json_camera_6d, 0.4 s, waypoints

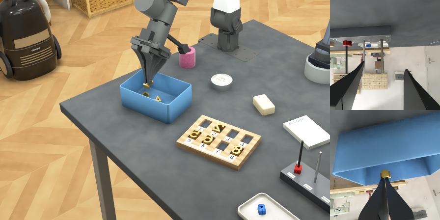R -42 -80 1317, -35 94 2, 82 32 -48, 3. L 397 98 1016, -70 71 -10, 45 33 -83, 75. Camera 797, -4 -80 -60
{"right": {"position": [-0.042, -0.080, 1.317], "rotation": [0.453, 0.151, 0.879, 0.819, 0.318, -0.477], "gripper": 0.003}, "left": {"position": [0.397, 0.098, 1.016], "rotation": [0.554, 0.621, 0.555, 0.453, 0.335, -0.826], "gripper": 0.075}}

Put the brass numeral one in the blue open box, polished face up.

{"right": {"position": [-0.050, -0.041, 1.336], "rotation": [0.456, 0.147, 0.878, 0.816, 0.325, -0.478], "gripper": 0.000}, "left": {"position": [0.398, 0.098, 1.016], "rotation": [0.554, 0.621, 0.555, 0.453, 0.335, -0.826], "gripper": 0.075}}
